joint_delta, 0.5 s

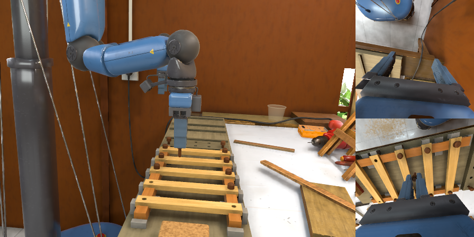R joints 39 -3 105 1 -101 -26, 348 -430 121, 2 0 -100, 22 97 1, 13. L joints 18 -9 114 0 -105 -30, 364 305 137, 0 -1 -100, 21 98 -1, 94. Torso joints 814. Base. Camera 241 -1128 349, 14 96 -24, 99 -13 4

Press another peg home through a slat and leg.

R677525473501504323487 B500500500
